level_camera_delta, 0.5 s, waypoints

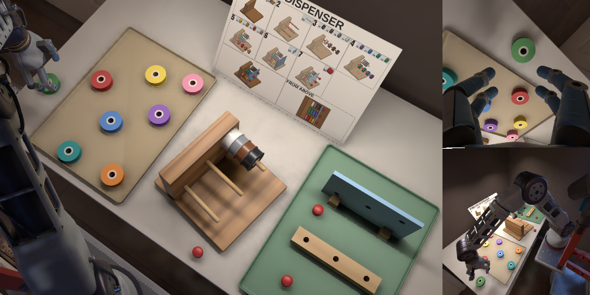R -457 1018 619, 7 100 7, -9 -6 99, 65, tips 18 -40 146, 18 41 147, -18 41 147, -18 -40 146. Base. Camera 1124, -1 93 37, 100 1 0

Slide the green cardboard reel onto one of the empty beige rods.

R467540516496496488501t500501500i500499500m500500500r500501500
